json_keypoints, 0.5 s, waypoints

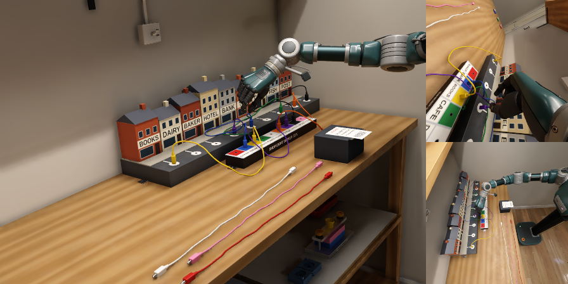R 738 -55 143, 46 11 -88, 6 99 16, 9, tips 15 30 125, 15 64 126, 7 43 74, -10 40 66, -21 39 59. Base. Camera -160 1148 550, 62 -71 -32, -77 -64 -8
{"arm": {"points": [682.2, -68.5, 249.0, 736.8, -69.1, 141.2, 738.5, -40.7, 145.8], "thumb": [14.8, 29.7, 124.5], "index": [15.2, 63.7, 125.7], "middle": [6.7, 43.4, 74.1], "ring": [-9.7, 40.2, 66.5], "little": [-21.2, 39.3, 59.3]}, "base": [0.0, 0.0, 0.000]}

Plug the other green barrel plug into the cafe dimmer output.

{"arm": {"points": [681.1, -55.4, 233.1, 716.4, -75.2, 119.3, 728.4, -49.6, 122.1], "thumb": [14.9, 29.8, 124.5], "index": [15.1, 63.6, 125.7], "middle": [6.6, 43.5, 74.7], "ring": [-9.7, 40.3, 66.8], "little": [-20.8, 39.4, 59.5]}}
